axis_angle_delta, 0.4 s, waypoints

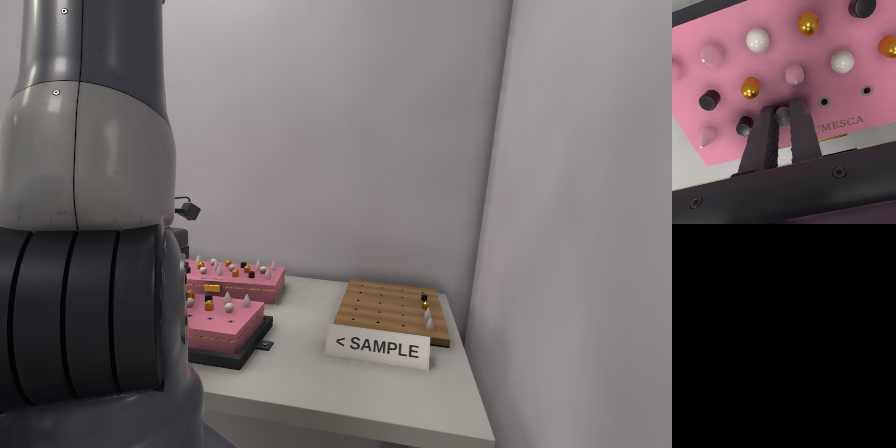R 262 275 920, 1 0 -100, 40 -92 0, 13. Base. Camera -51 -260 1174, 83 52 -19, 54 -84 6

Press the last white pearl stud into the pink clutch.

position: 0.1 0.0 0.3; rotation: 0.30 -0.86 -0.41 0.1; gripper: 0.0
base: 0.1 0.0 0.0
